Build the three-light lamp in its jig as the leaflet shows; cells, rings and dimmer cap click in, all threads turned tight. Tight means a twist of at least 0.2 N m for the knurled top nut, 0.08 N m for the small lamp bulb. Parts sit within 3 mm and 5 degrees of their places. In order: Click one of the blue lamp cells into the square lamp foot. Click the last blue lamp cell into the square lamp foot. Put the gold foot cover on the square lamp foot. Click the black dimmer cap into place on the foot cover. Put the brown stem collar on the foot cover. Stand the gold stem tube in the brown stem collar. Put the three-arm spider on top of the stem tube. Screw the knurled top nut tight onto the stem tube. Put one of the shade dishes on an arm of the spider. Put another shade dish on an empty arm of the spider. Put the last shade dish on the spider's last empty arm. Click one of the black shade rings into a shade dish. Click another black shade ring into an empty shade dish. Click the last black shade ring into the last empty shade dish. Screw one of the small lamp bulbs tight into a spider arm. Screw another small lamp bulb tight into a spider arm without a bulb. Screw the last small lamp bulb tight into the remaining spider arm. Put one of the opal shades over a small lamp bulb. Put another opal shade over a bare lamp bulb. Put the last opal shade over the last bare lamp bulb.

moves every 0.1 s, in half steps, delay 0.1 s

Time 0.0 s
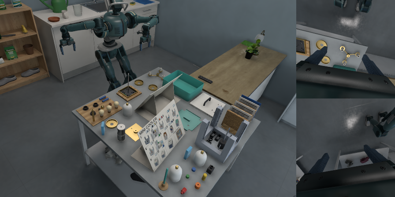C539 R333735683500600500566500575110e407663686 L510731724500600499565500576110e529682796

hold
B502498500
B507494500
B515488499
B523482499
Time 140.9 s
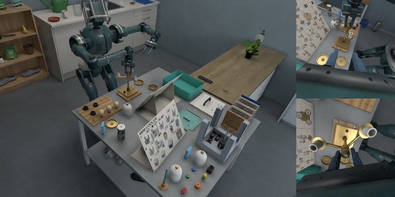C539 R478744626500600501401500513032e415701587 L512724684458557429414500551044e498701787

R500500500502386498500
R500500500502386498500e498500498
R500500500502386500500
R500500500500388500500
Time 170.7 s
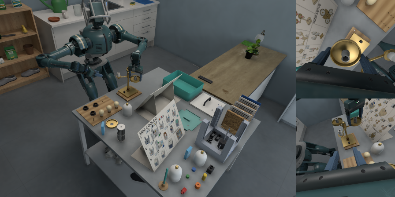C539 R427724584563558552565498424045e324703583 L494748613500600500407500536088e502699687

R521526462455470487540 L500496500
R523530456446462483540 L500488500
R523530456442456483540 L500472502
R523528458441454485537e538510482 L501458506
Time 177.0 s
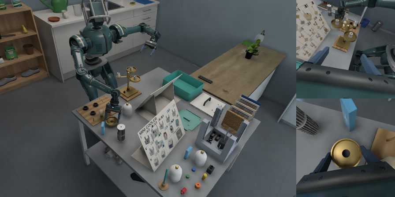C539 R455788525491586451402500519089e393721578 L512723684459558429414500550099e498702787

R502420567e480460484
R502418569
R500418568
R500418568
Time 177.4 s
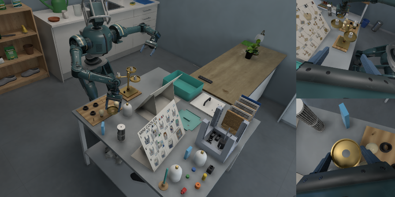C539 R456770538491586451402501518089e387713574 L512723684459558429414500550099e498702787

R502418569
R502418571
R502420571500502502500e514462502
R502420571e520442504 Le500500500
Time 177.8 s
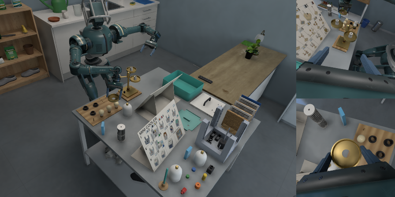C539 R456754552491587451402501519089e386706573 L512723684459558429414500551099e498702787

R503426577e523424509
R502438585e521422513
R503454595e528426519
R502474601e533428526
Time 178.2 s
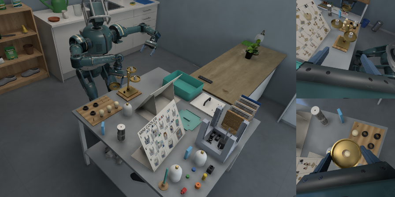C539 R456737571491587451402501519089e391692575 L512723684459558429414500551099e498702787

R502488605e542430535
R501496609e547430544
R501500607e548434550
R501500607e553440559
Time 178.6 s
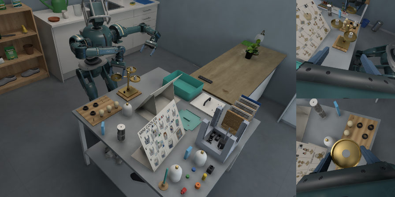C539 R457733594491587451402500519089e399676582 L512723684459558430414500551099e498702787

R501500593500500500500e548454556
R501500573e537476541
R502500549e525492525
R501500528
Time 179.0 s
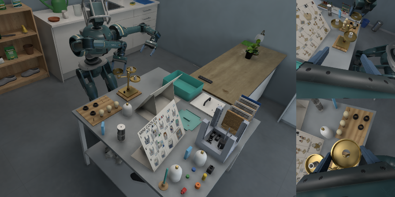C539 R457733614491587451402500519089e409666593 L512723684459558429414500551099e498702787

R500498514
hold
hold
hold
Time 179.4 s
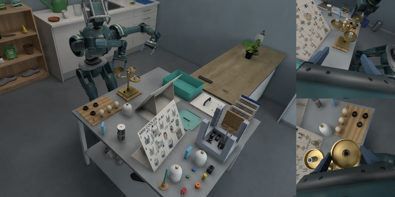C539 R457733618491587451402500519089e411666595 L512723684459558429414500550099e498702787

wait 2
R502510500
R502520502
R502518502
R500514500
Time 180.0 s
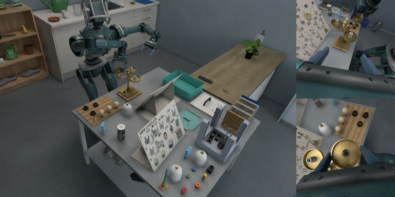C539 R458735619491587451402500519089e412667595 L512723684459558429414500550099e498702787

R500512500
R500512500
R500512500
R500510500
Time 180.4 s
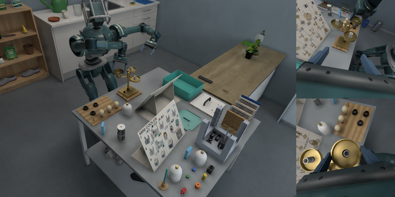C539 R458738619491587451402500519089e413668595 L512723684459558429414500550099e498702787

R500506500
hold
hold
hold
R500512502
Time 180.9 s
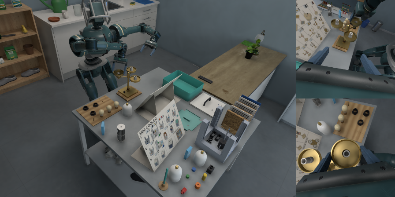C539 R458739618491587451402500519089e413669595 L512723684459558429414500550099e498702787

R500524502
R500528500
R500524500
R500520500
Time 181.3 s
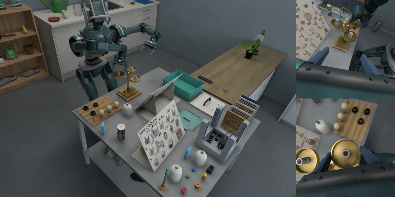C539 R458744619491587451402500519089e415671595 L512723684459558429414500550099e498702787

R500512498
R500504500
hold
hold
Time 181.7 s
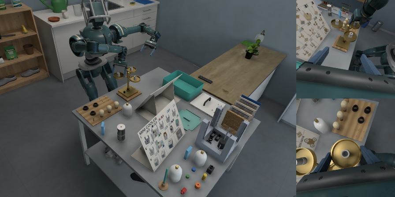C539 R458747619491587451402500519089e415673594 L512723684459558429414500550099e498702787

R500500500500500500510
R500498500
R502494500
R502488500
R500476500
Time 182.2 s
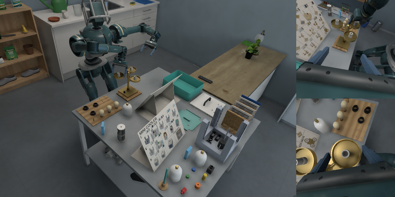C539 R458746619491587451402500519099e415673595 L512723684459558429414500550099e498702787

R500462498
R500454500e487472505
R500456500
R500472500
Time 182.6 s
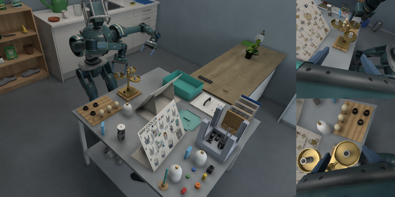C539 R458738619491587451402501519099e413669595 L512723684459558429414500550099e498702787

hold
hold
hold
R484500484502502500460
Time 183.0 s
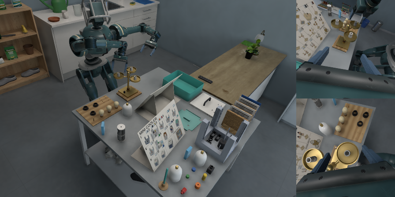C539 R458735619491587451402501519099e412667595 L512723684459558429414500550099e498702787

R468500464504500500460
R452500446504500498460
R441500437506500499460
R435504434508500499500e405506450
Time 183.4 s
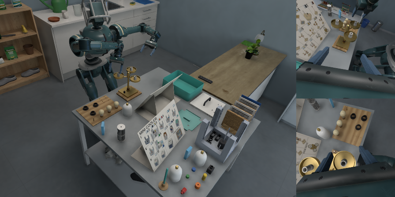C539 R451735612491588453402500520081e403667589 L512723684459558429414500550099e498702787

R437510434508500499500e402510456
R441524437508500499500
R445542441508500499500
R450560450508500499500
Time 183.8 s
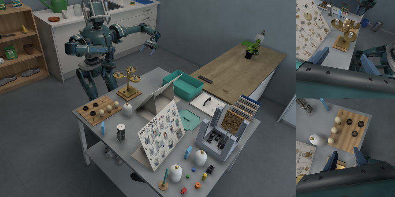C539 R436739595493591460402501519050e382671578 L512723684459558429414500550099e498702787

R457570457510500499500
R462574461510500499500
R462578463508500499500e451540490
R462578463508500499500
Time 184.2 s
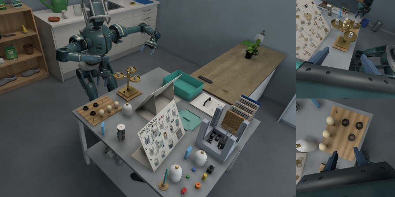C539 R426755586493594467402500519050e367682573 L512723684459558429414500550099e498702787

R462578463508500499500
R462578463508500497500
R464574464506502497500e452548500
R471560470504502498500e466542502
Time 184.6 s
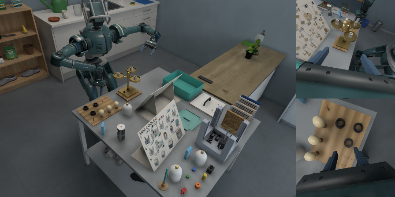C539 R418772577495596473402500519050e356691572 L512723684459558429414500550099e498702787

R480542480504500500500
R490524487
R493514493
R496506498
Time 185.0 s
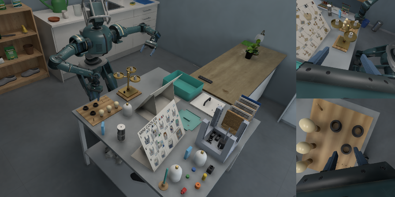C539 R414781573494597475402499519050e351697572 L512723684459558429414500550099e498702787

hold
R500500500
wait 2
R502512502
R505528505
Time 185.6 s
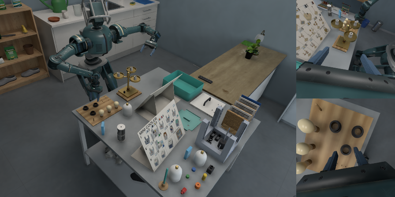C539 R414782573495597475402500519050e350697572 L512723684459558429414500550099e498702787

R505540505e513526495
R503544504500500498500
R502540504
R500530502
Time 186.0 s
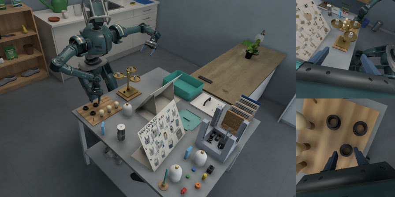C539 R415790574495597475402500520050e353702572 L512723684459558429414500550099e499703787

R500518498
R500510500
hold
hold
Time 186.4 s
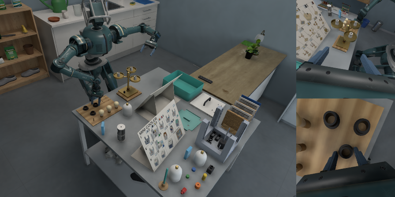C539 R415794574495597475402500520050e355704571 L512723684459558429414500550099e499703787

hold
R500500500500500500460
R500500500500500500460
R500500500500500500460
R500500500500500500460
hold
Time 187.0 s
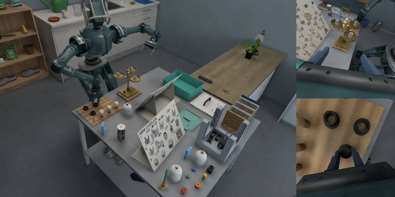C539 R415794574495597475402500519034e355704571 L512723684459558429414500550099e499703787

hold
R500494500
R500480500
R504462502
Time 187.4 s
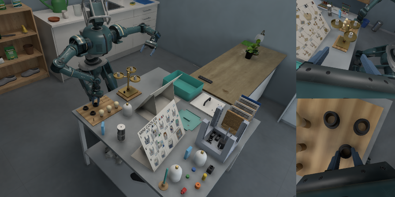C539 R415793574495597475402500519034e354704571 L512723684459558429414500550099e499703787

R507444507
R516430516
R527420527
R534412536e529464497
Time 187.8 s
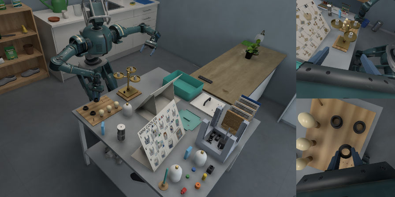C539 R417779577496597475402501520034e353700572 L512723684459558429414500550099e499703787

R536412536500500502500e538460499
R536414536e536462498
R536412538e536464500
R536412536e544456505
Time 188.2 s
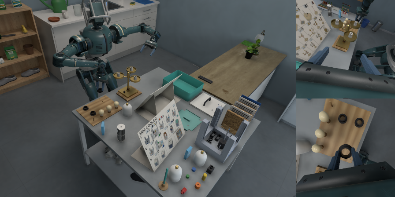C539 R425760585495597475402500519034e359692571 L512723684459558429414500550099e498703787

R536414536
R539418541
R545426548
R554438555
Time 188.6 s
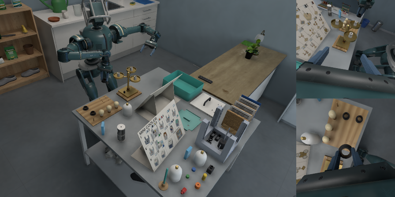C539 R434741594495597475402500520034e369682573 L512723684459558430414500550099e498702787

R563460564e587462527
R568480571e593470531
R568494575e596482538
R561500566
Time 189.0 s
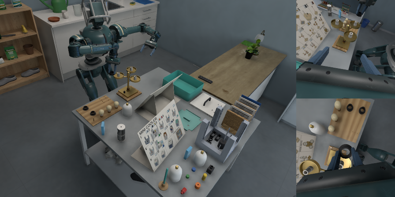C539 R448733609495597475402500520034e388674578 L512723684459558429414500550099e498702787

R546500550
R530500534
R518502518
R509502509
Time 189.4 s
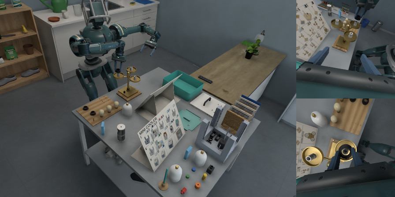C539 R457733618495597475402500520034e402673585 L512723684459558430414500550099e498702787

R504500502
hold
hold
R500500500
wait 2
R500510502
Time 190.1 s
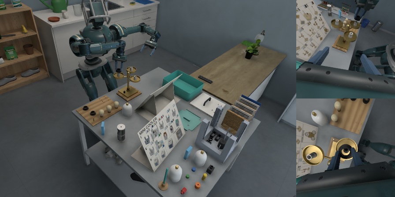C539 R458733620495597475402500520034e404673586 L512723684459558429414500550099e498702787

R500520502
R500520500
R500514500
R500512500
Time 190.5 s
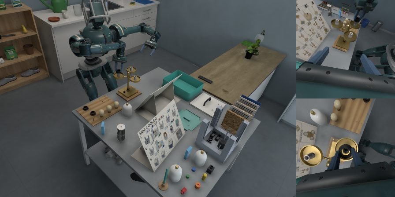C539 R458736620495597475402500520034e404675585 L512723684459558429414500550099e498702787

R500512500
R500512500
R500510500
R500506500
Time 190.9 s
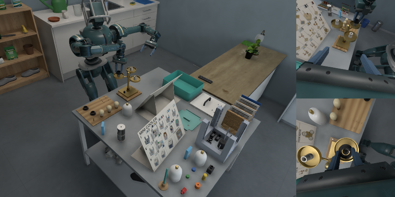C539 R458739620495597475402500520034e405676585 L512723684459558429414500550099e498702787

hold
hold
R500508500
R500516500
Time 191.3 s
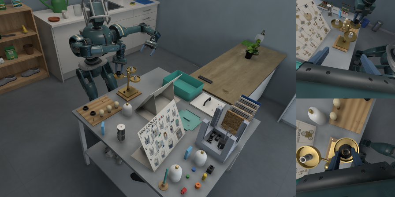C539 R458740620495597475402500520034e405677585 L512723684459558429414500550099e498702787

R498518500
R500518500e504500502
R500518500
R500516500
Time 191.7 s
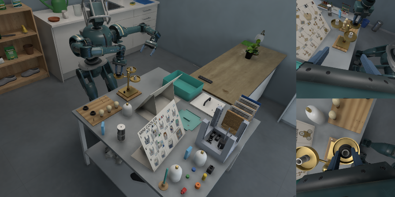C539 R458743620495597475402500520034e405678585 L512723684459558429414500550099e498702787

R500516500
R500518500
R500524500500500500500
R500530500
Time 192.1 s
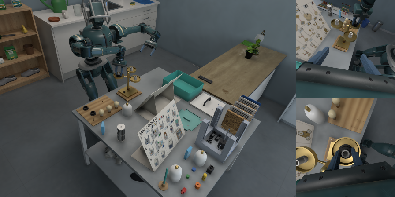C539 R458745620495597475402500520034e406679585 L511723684459558429414500551099e498702787

R500530500
R500528500
R500516500
R500504500
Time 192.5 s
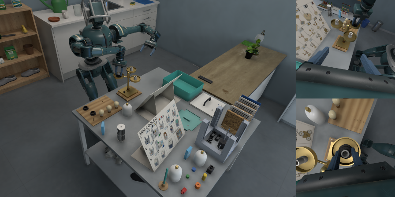C539 R458746620496596474402501520034e406679585 L511723684459558429414500550099e498702787

R500498500
R500496500
R500494500
hold
hold
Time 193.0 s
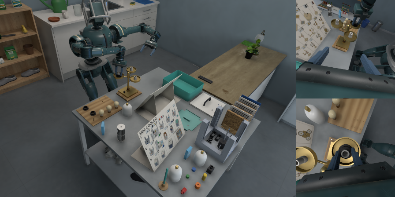C539 R458745620496597475402501520034e406679585 L512723684459558429414500550099e498702787

R500498500500500500516
hold
R500498500
R500492500
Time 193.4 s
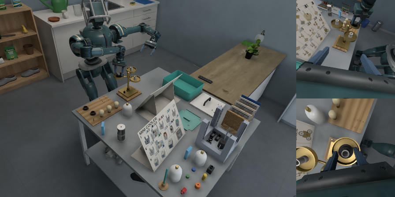C539 R458745620496597474402501520049e406679585 L512723684459558429414500550099e498702787

R498474498
R491460489
R475466457
R456482426e426496465
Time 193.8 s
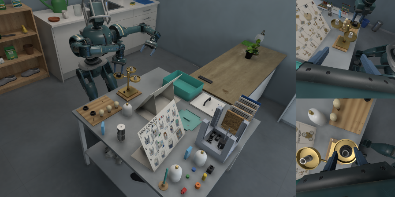C539 R456739618496597475402501520050e404676584 L512723684459558429414500550099e498702787

R448494411e412502463
R446500409e406510465
R446504411e409516471
R448506411e412520477
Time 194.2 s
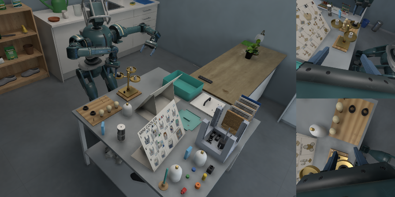C539 R445738598496597475402501520050e385677577 L512723684459558429414500550099e498702787

R450520413e421524485
R451538418500500502500
R456554426
R460568433
